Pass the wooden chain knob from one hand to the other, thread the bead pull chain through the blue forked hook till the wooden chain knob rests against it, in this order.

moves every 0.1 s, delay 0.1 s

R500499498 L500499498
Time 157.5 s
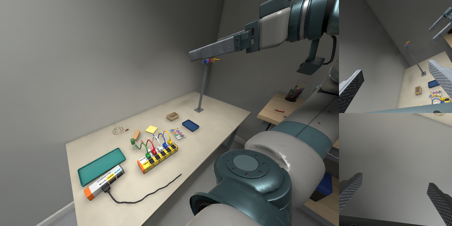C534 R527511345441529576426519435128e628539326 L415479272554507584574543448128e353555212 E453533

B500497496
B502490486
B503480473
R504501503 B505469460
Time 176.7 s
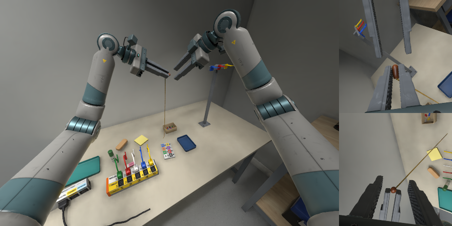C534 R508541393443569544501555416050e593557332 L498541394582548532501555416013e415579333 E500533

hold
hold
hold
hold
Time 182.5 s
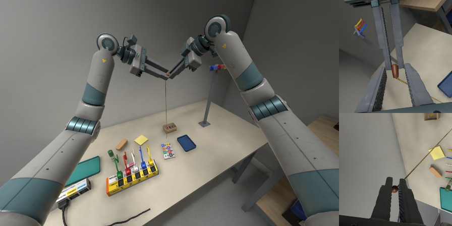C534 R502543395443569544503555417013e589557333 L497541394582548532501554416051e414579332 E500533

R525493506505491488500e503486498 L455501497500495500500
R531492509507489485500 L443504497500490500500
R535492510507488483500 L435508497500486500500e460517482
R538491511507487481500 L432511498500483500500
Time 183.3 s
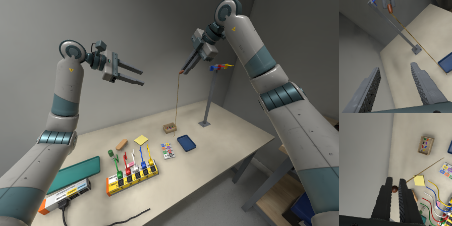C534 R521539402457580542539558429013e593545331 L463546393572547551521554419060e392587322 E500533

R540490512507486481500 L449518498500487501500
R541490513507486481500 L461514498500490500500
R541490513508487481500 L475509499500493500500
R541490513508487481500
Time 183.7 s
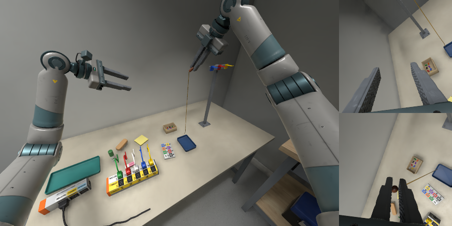C534 R535536407469585543563552443013e595535328 L445553393563547562534555424060e380594313 E500533

R541490513508487481500
R541489513508487481500
R541489513508487480500
R540488513508486480500
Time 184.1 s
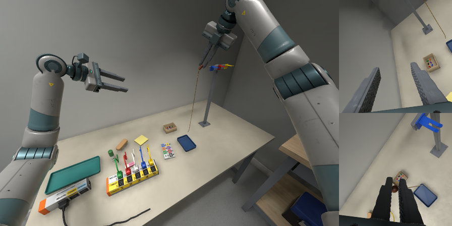C534 R547533412480586547581541458013e596530326 L443554393561547563536555424060e379594312 E500533

R540488513508486480500
R540488513508486481500
R540489513508487481500
R540488513508487481500
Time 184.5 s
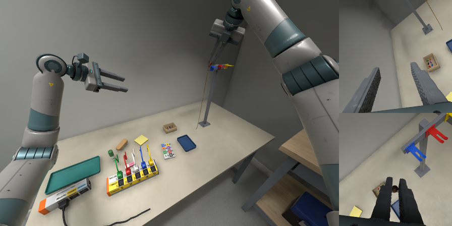C534 R560530416491585552593525474013e599526324 L443554393561547563536555424060e380594312 E500533

R538489513507487481500
R536489513507488482500e504497497
R530490510506490485500
R523492507505492489500
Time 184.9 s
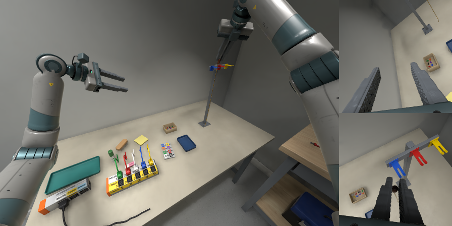C534 R572526421500582557599507489013e601524322 L443554393561547563536555424060e379594312 E500533

R516494504503495492500
hold
hold
hold
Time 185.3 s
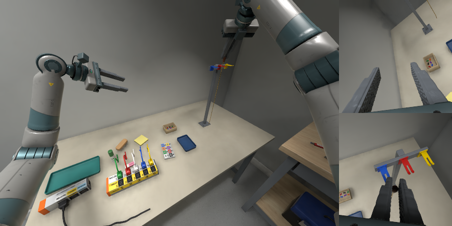C534 R576525423504580560600499495013e602524321 L443554393561547563536555424060e379594312 E500533

hold
hold
hold
hold
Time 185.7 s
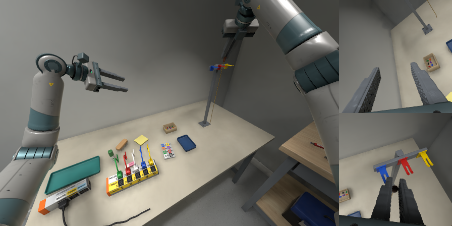C534 R577525423504580560600498495013e602524321 L443554393561547563536555424060e379594312 E500533

hold
hold
hold
hold
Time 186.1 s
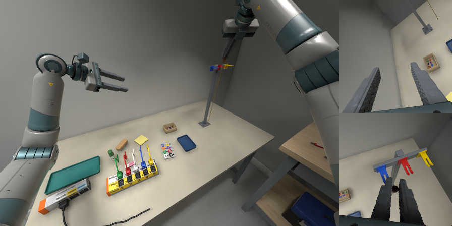C534 R577525423504580560600498495013e602524321 L443554393561547563536555424060e379594312 E500533

hold
hold
hold
hold
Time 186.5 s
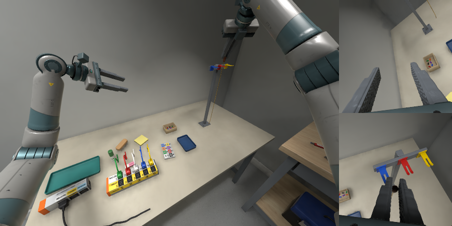C534 R577525423504580560600498495013e602524321 L443554393561547563536555424060e379594312 E500533

hold
hold
hold
hold
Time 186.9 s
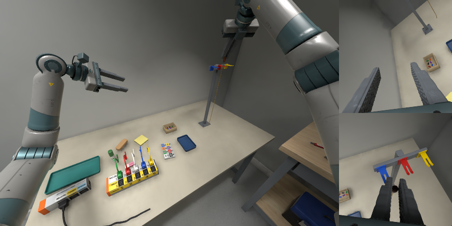C534 R577525423504580560600498495013e602524321 L443554393561547563536555424060e379594312 E500533

hold
R499503500
R498507502
R497512505
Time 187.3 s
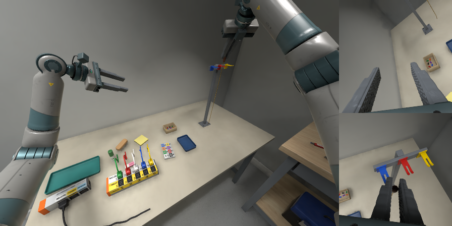C534 R576526423504580560600498495013e602524322 L443554393561547563536555424060e379594312 E500533

R497514506
R496514508
R495512509
R493509511
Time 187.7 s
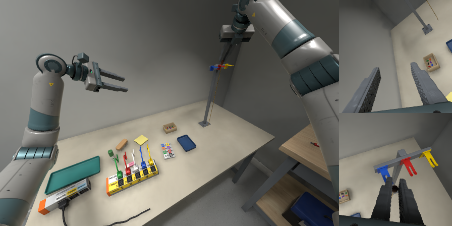C534 R575530426504580560600498495013e602527323 L443554393561547563536555424060e379594312 E500533

R492505513
R492503514
R492501514
R493503511
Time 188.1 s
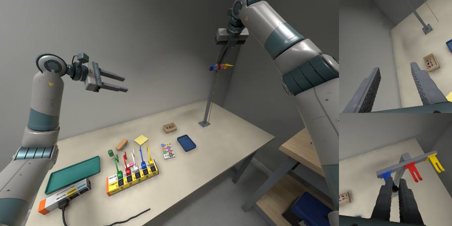C534 R572532431504580560600498495013e596526325 L443554393561547563536555424060e379594312 E500533

R495504508
R497505504
R500505501
hold
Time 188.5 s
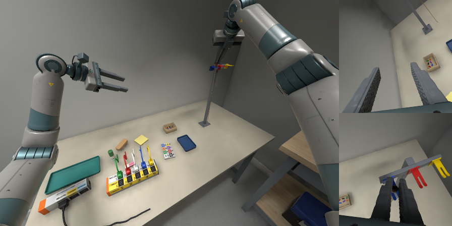C534 R571533433504580560600498495013e594526326 L443554393561547563536555424060e380594312 E500533

hold
hold
hold
hold
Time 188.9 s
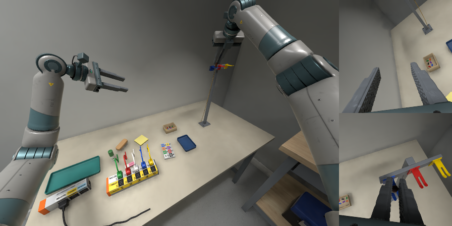C534 R571534433504579561600498495013e595527326 L443554393561547563536555424060e380594312 E500533

hold
hold
hold
hold
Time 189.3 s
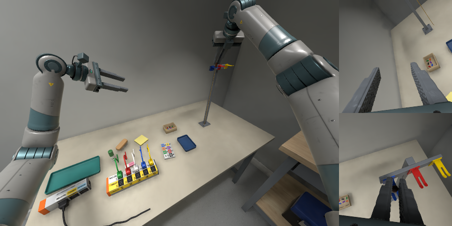C534 R571534433504579561600498495013e595527326 L443554393561547563536555424060e380594312 E500533

hold
hold
hold
hold
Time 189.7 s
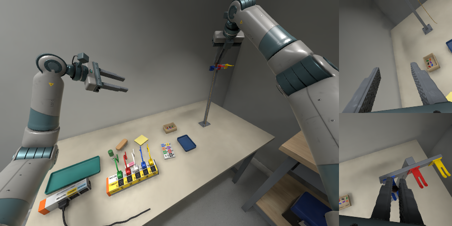C534 R571534433504579561600498495013e595527326 L443554393561547563536555424060e380594312 E500533

hold
hold
hold
hold
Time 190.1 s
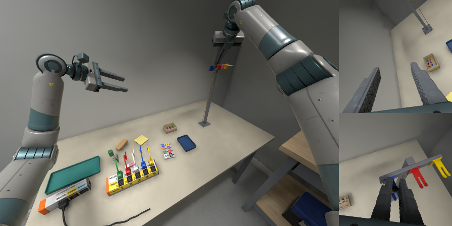C534 R571534433504579561600498495013e595527326 L443554393561547563536555424060e380594312 E500533

hold
hold
hold
hold
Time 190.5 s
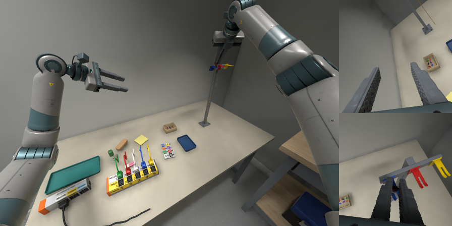C534 R571534433504579561600498495013e595527326 L443554393561547563536555424060e380594312 E500533

hold
hold
hold
hold
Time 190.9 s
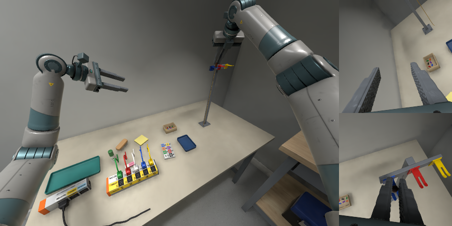C534 R571534433504579561600498495013e595527326 L443554393561547563536555424060e380594312 E500533

hold
hold
hold
hold
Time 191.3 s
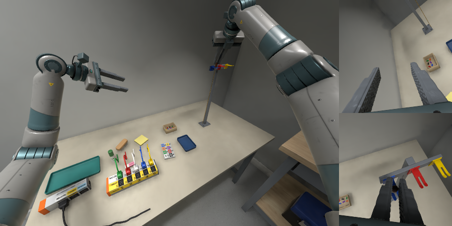C534 R571534433504580561600498495013e595527326 L443554393561547563536555424060e380594312 E500533

hold
hold
hold
hold
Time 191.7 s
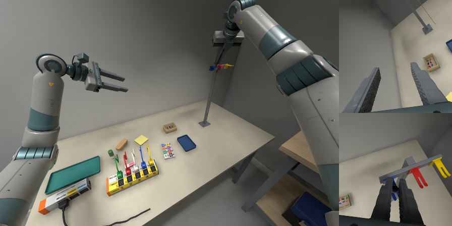C534 R571534433504580561600498495013e595527326 L443554393561547563536555424060e380594312 E500533

hold
hold
hold
hold
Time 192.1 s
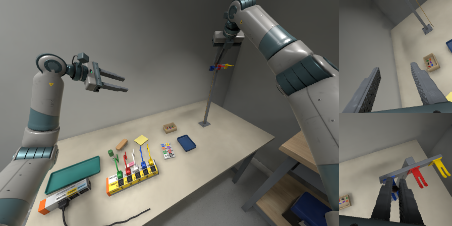C534 R571534433504580560600498495013e595527326 L443554393561547563536555424060e380594312 E500533

hold
hold
hold
hold
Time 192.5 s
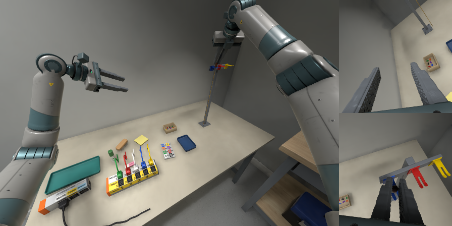C534 R571534433504580560600498495013e595527326 L443554393561547563536555424060e380594312 E500533

hold
hold
hold
hold
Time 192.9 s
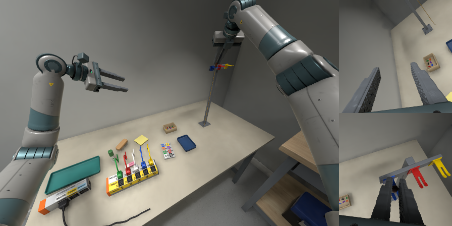C534 R571534433504580560600498495013e595527326 L443554393561547563536555424060e380594312 E500533

hold
hold
hold
hold
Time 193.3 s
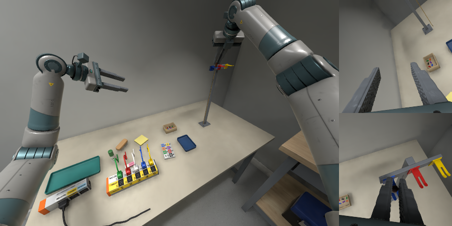C534 R571534433504580560600498495013e595527326 L443554393561547563536555424060e380594312 E500533

hold
hold
hold
R501500499500500500523
hold
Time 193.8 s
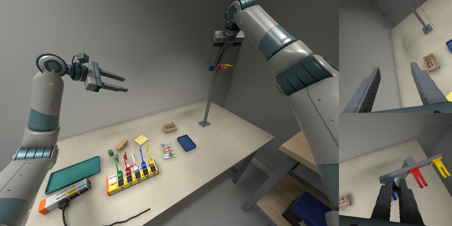C534 R571534433504580560600498495028e595527326 L443554393561547563536555424060e380594312 E500533

hold
R500499498
R500498497
R500494495
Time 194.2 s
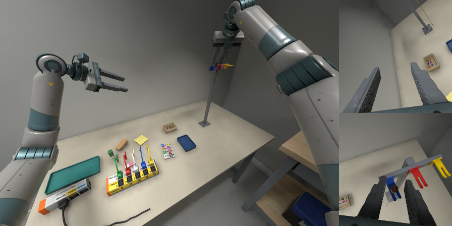C534 R571534433504580560600498495036e594527326 L443554393561547563536555424060e379594312 E500533

R500488491500500501524
R500480485
R501474477
R503475465
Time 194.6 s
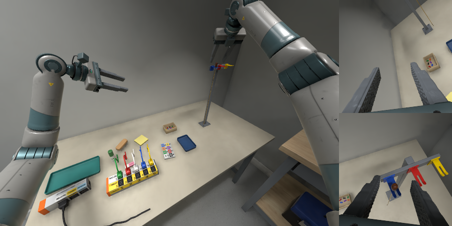C534 R571530430504580560600499495060e596524324 L443554393561547563536555424060e379594312 E500533

R506480454
R510489446500500500500
R512496443e545506480
R512500445e544501476
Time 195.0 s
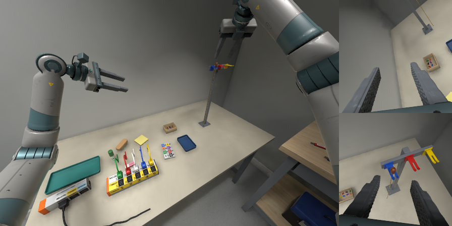C534 R573524415504579561600499495060e608525319 L443554393561547563536555424060e379594312 E500533

R510502449e540497474
R508502459e529497480
R505501470e519499486
R503501483
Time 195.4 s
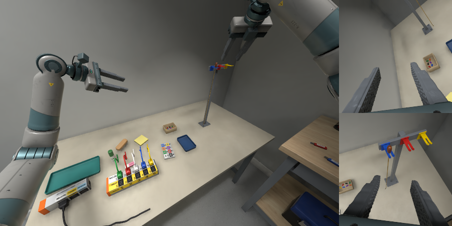C534 R576525402504579561600499495060e619524312 L443554393561547563536555424060e379594312 E500533

hold
R500500496
hold
hold
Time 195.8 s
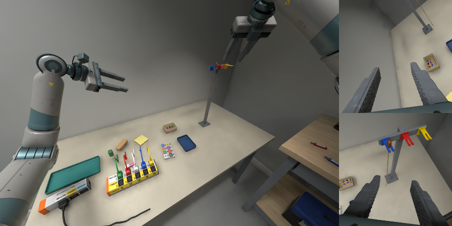C534 R576525400504580561600499495060e620524311 L443554393561547563536555424060e379594312 E500533

hold
hold
hold
hold
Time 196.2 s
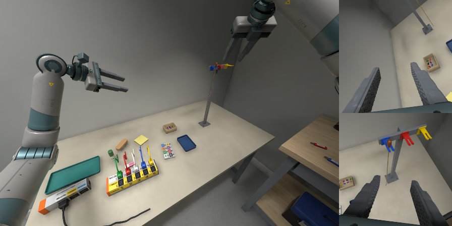C534 R576525400504580560600499495060e620524311 L443554393561547563536555424060e379594312 E500533

hold
hold
hold
hold
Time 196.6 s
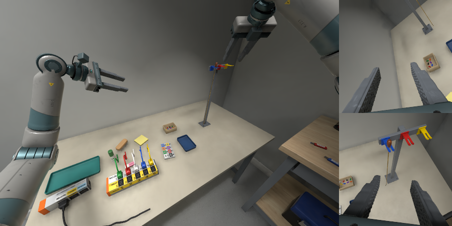C534 R576525400504580560600499495060e620524311 L443554393561547563536555424060e379594312 E500533

done
